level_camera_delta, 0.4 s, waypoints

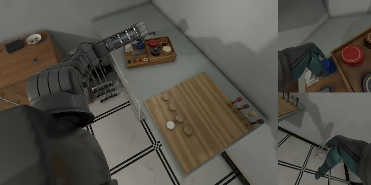R 342 573 -440, 0 100 0, 95 0 31, 96, tips 15 -12 123, 21 106 124, 4 106 125, -13 107 122. L 9 668 734, 0 100 1, 23 1 -97, 24, tips 10 -20 124, 17 -72 125, 6 -45 69, -10 -42 62. Base. Head 72 64. Camera 1501, 0 90 44, 100 0 0

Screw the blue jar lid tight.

R500500500t500500500i500500500m500500500r500500500 L500500500500500500476t494478497i507521495m500500499r500500500 B500500500 E499500
